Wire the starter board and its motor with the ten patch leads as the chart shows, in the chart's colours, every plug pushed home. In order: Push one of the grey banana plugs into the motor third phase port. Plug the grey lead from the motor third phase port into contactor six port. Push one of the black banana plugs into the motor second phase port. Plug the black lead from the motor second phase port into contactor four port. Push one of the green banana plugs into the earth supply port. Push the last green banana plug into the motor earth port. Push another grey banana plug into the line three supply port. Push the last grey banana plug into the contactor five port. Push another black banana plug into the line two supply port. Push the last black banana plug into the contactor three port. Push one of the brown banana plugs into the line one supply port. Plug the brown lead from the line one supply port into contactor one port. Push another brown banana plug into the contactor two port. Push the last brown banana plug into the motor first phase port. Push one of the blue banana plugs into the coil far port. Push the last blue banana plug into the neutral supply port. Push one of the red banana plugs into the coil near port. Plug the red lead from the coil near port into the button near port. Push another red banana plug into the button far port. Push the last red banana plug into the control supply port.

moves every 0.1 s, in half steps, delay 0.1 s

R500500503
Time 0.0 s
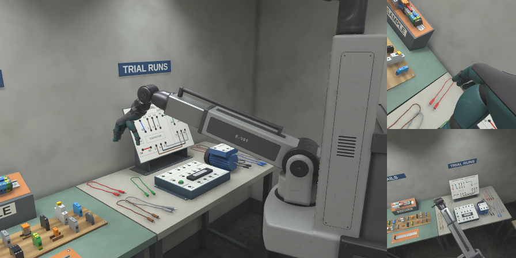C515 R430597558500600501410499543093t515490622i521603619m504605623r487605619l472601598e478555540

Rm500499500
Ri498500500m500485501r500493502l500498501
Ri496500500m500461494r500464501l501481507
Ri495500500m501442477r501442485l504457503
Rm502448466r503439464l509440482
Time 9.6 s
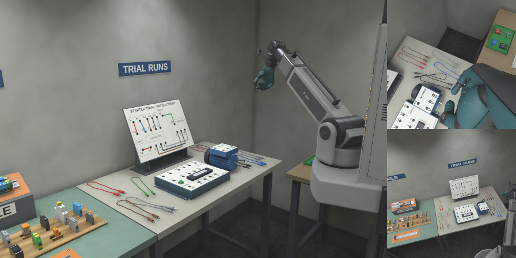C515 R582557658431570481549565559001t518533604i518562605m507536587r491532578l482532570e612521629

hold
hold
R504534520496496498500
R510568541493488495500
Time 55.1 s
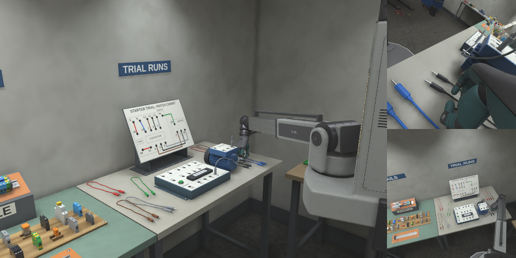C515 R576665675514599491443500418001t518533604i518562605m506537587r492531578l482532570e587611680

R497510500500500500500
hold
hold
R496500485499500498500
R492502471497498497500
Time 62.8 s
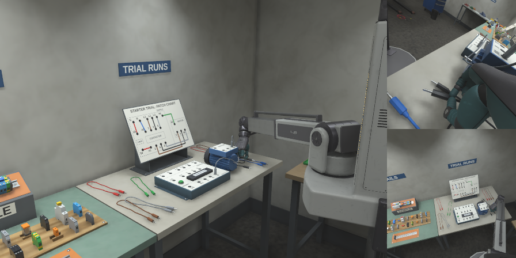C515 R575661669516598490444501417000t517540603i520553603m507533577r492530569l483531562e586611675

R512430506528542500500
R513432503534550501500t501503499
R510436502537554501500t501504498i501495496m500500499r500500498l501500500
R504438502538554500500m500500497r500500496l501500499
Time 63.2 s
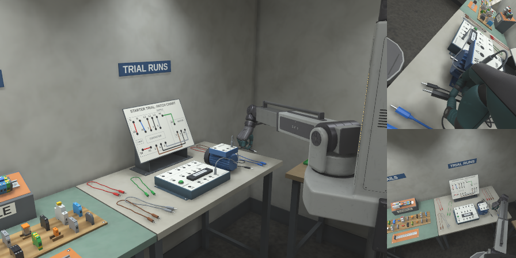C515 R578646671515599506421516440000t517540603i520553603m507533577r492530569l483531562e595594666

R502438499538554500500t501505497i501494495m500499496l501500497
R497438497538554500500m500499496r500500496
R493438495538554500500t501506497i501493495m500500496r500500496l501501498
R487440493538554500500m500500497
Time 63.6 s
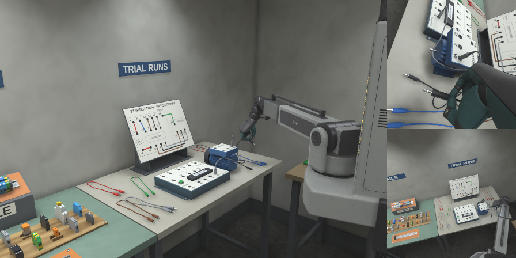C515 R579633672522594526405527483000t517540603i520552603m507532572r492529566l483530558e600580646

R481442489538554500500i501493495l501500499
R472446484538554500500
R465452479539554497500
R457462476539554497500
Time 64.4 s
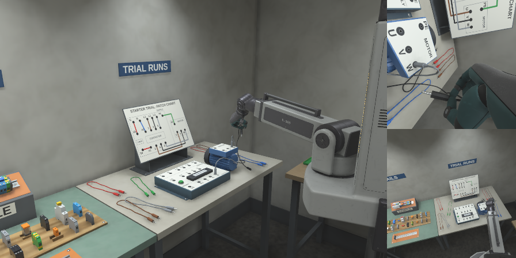C515 R566613663553573543428512568000t517541603i520552603m507533570r493529564l483531557e578573606

R442502470539552497500
R447524473534550498500
R457544478530544499500
R474554487520528499500
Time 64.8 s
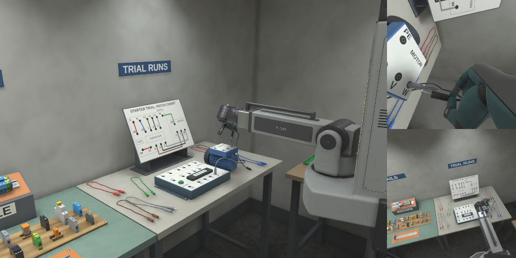C515 R555616656568562539458490590000t517541603i520551603m507533570r493529564l483531557e555583596

R490552498
R498532501
R500512500500500500500t501505498i501495496
Rt501504498
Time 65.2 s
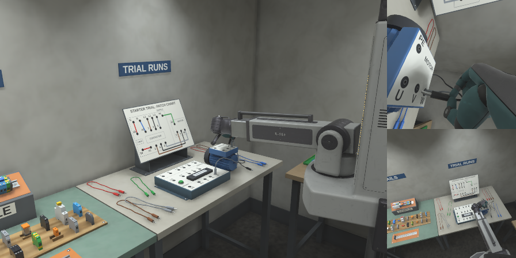C515 R553624655572559537465484593000t517541603i520552603m507533570r493529564l483531557e548594595

R498500501t501502499i501497497m500500501l500500501
Rm500500503r499500501l501500503
Rm500500504r499500502l501500504
R500500503m500501504r499500503l501500504
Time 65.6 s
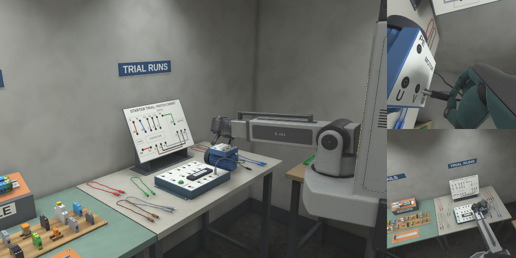C515 R553624655572559537466484593000t517540603i520552603m507532572r492529565l483531558e548594595

Ri500496498m500501503
Rl501501502
Rm500500502l501501502
hold
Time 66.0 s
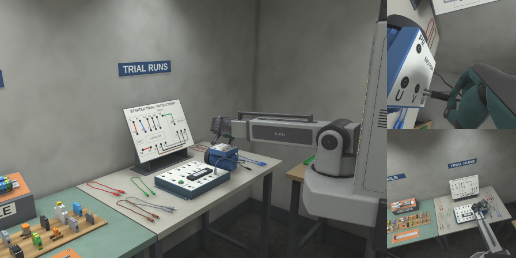C515 R553624656572559537466484593000t517540603i520552603m507533576r492529568l483531561e548594595

hold
R500506503507502505500
R501510502512504508500r500500499
R501510502508502507500
R498508501
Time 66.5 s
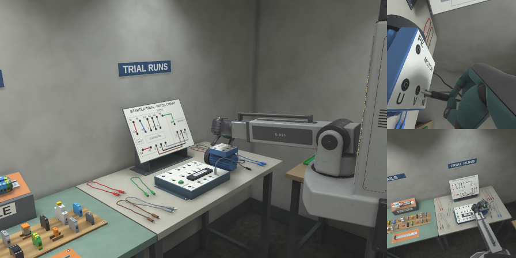C515 R553625656570560538468479592000t517540603i520552603m507533576r492530569l483531561e548596595

R498508501
R498506501
R498506501
R497506500
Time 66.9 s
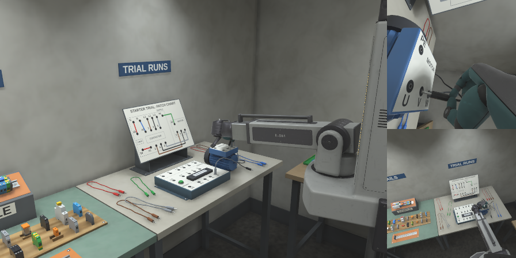C515 R553627656570560539468478592000t517540603i520552603m507533576r492530569l483531561e548598594

R493502498498500504500
R489498496496500508500
R485500494495500509500
R485504494495502509500t501503499i501496497
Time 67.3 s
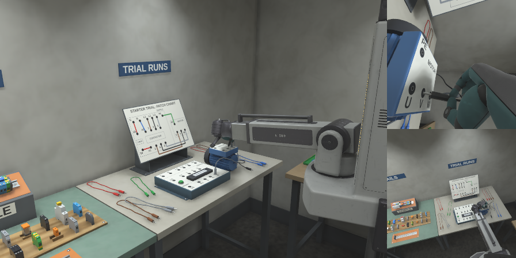C515 R552627655568563538468478592000t517540603i520552603m507533576r492530569l483531561e548597594

R488506494495502509500t501504499m500500498r500500497l501500500
R489508496495500509500t502505498i501495496m500500497r500500496l501500498
R496510501i501494496m500499496
R504510505t503506498m500499496r500500496l500500498
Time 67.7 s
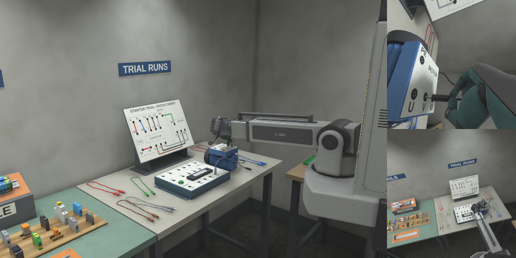C515 R550627654564568536470479593000t516541603i520552603m507533576r492530568l483531561e547595594

R505510506i501493495
R505510503t502504499i500495497l501500499
R500510500m500501502r499500500l501500502
R496510498t501503499i499496498m500501503r499500501
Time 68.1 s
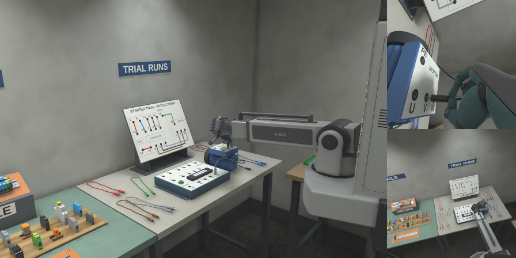C515 R550628654563569536470479593000t516541603i522552602m507532571r492529565l482531558e548595594

hold
R498506501t503504499i499494496
hold
Rt503505498i501493495m500500498r500500497l501500499
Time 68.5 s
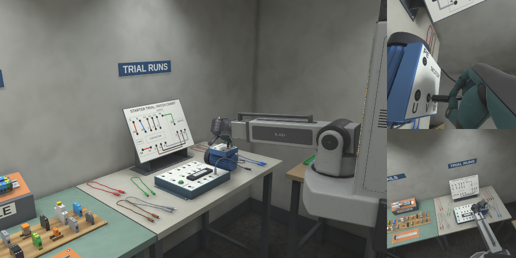C515 R549628654563569535470479593000t515542602i520552603m507533574r492529566l483531559e547595594

hold
Rm500499497
hold
hold
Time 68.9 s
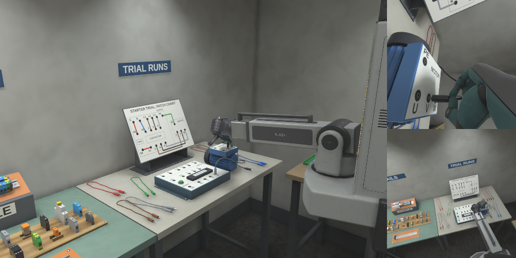C515 R549629654563569535470479593000t515542602i520552603m507533572r492529565l483531558e547595594

hold
hold
R505502503
R509502505
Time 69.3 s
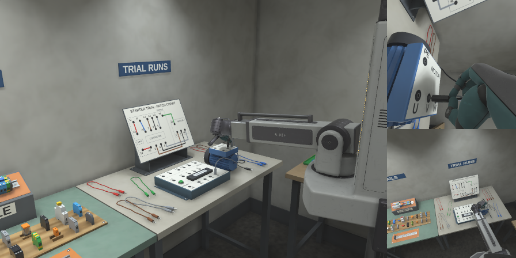C515 R549629654563569535470479593000t515542602i520552603m507532571r492529565l483531558e547595594

R511502507
R509504505m500500499r500500498l501500499
R503504503
R494502499
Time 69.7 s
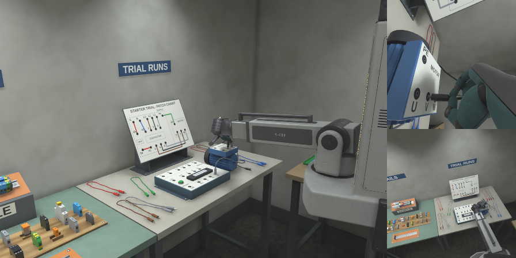C515 R550629654563569536470479593000t516542601i520551602m507532571r492529564l483531557e549595594

hold
hold
R500504500
hold
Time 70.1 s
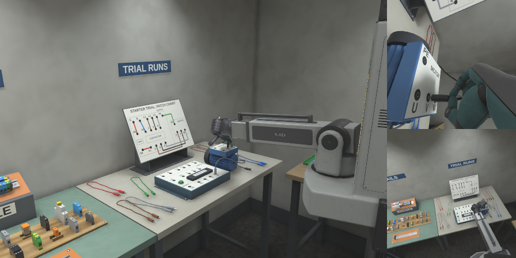C515 R550629654563569535470479593000t516542602i520552602m507532570r492529564l483530557e548595594

hold
hold
hold
hold
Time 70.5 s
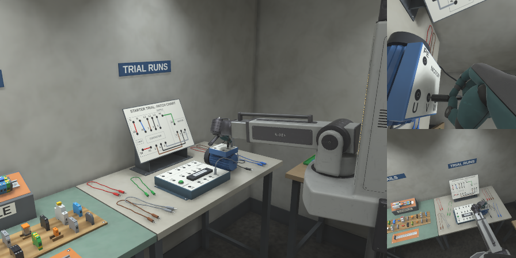C515 R549629654563569535470479593000t516542602i520552603m507532570r492529564l483530557e548595594

hold
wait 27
R501508502t502506497i501492494m500500501l501500501
R501514502t503511494i502488491r499500500l501500502
R498518501t504514492i503486488
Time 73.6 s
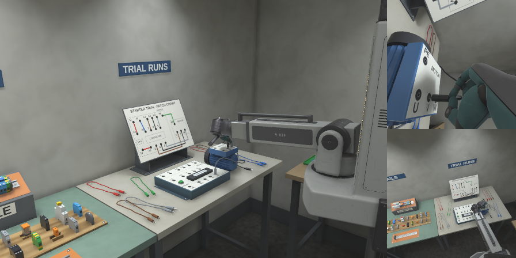C515 R549629653563569536470479593000t515542601i521552603m507532570r492529564l483530557e548596594

R498520501l501501501
R500522503m500500499r500500499
R501520502l501500500
R501518502
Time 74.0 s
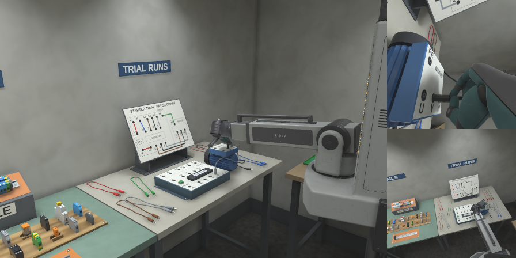C515 R549631653563569536470479593000t514543600i520552602m507532570r492529564l483531557e547597594

hold
hold
R500504503t505510495i503487491m500500501r499500500l500500501
R500494503t504502500i501496496m500500505r499500504l501499504
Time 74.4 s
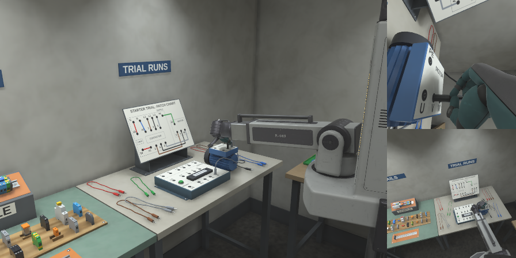C515 R549631653563569536470479593000t514544600i520552602m507532570r492529564l483530557e547598594

R501492502t503493502i499506501m500501511r499501511l500501508
R500494500500500500500t502490504i498511502m499504514r500501508l500502512
R500494500t501490504i498512503m499504511
R498494501t501492503i499507502r500501503
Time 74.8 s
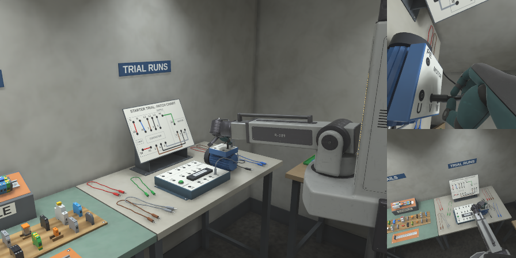C515 R549630653563570535470479593000t517536603i519559603m506534582r492530574l482531566e547596594

R493484498t501497500i500502501m500501503r499501503
R483468495t500501499r499501503l500501502
R472448494500496500500i500499500
R466432499499488498500
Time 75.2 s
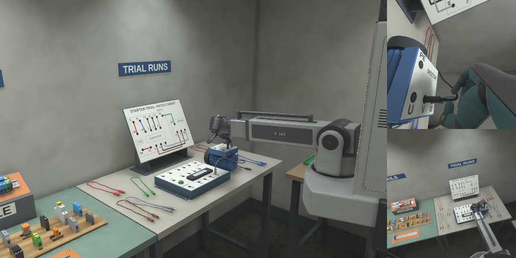C515 R547624652562570535470480593003t518532604i518563605m506536586r491531578l481532570e546593593

R474422513496468498500
R493420529494446499500
R520428541493434501500
R542442549493432501500
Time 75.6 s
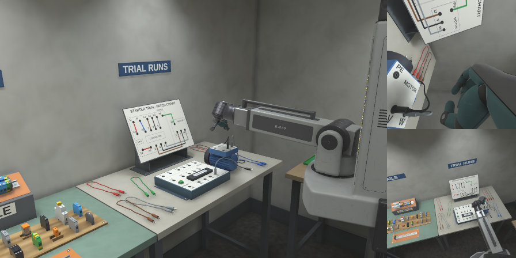C515 R543608656551571549445484582001t517533604i518563605m506536587r491531578l481532570e550579593

R560458552493432501500
R571474553496432501500
R576508546496432501500
R573544536496434501500
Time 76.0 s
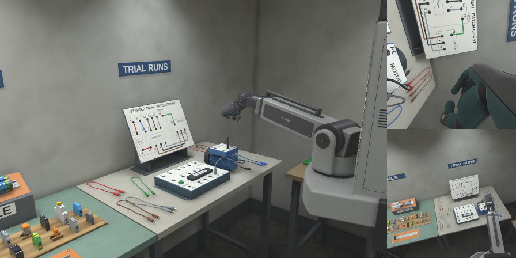C515 R555601667523574564412488546001t517533604i518563605m506536587r491531578l481532570e578569602

R559568516494432502500
R546578499493432501500
R533582486493432501500
R525584477493432501500
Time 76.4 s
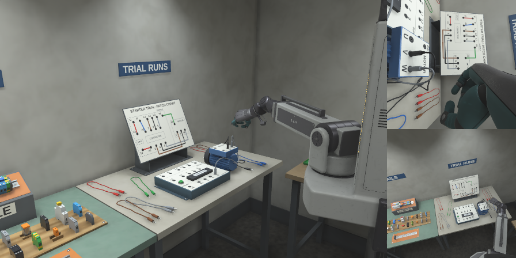C515 R566615669491576564401490498001t517533604i518563605m506536587r491531578l481532570e602578615

R519584472493430501500
R512586470492430499500
R507588474490432498500
R504588479490432498500
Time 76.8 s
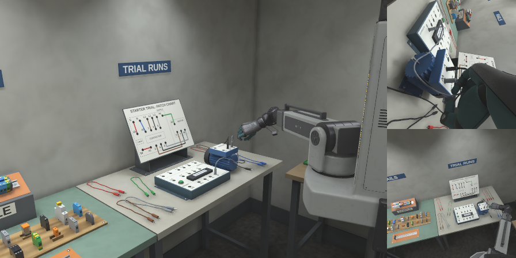C515 R568633663462579549414489450001t517533604i518563605m506536587r491531578l481532570e613592628

R501588486490438498500
R499588493490450498500
R497580497493468498500
R496566498
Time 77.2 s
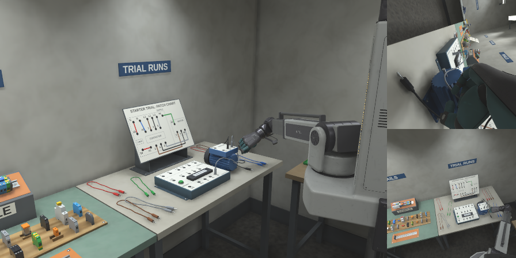C515 R568651660447581526440486421001t517533604i518563605m506536587r491531578l481532570e613607645

R497538497499496498500
R499514498
hold
hold
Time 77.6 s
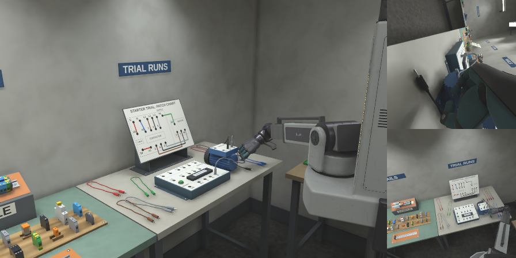C515 R568658659447581523443486419001t517533604i518563605m506536587r491531578l481532570e612614648

hold
hold
R497500500
R496500498
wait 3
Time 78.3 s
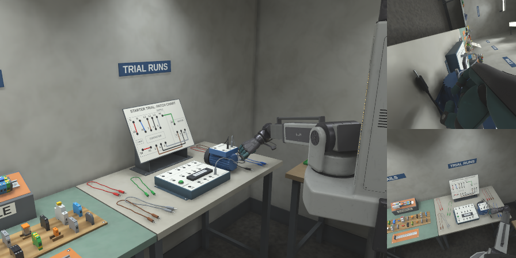C515 R568658659447581523443486419001t517533604i518563605m506536587r491531578l481532570e611614648

R506530488
R510558477500498497500
R506554482
R501536494
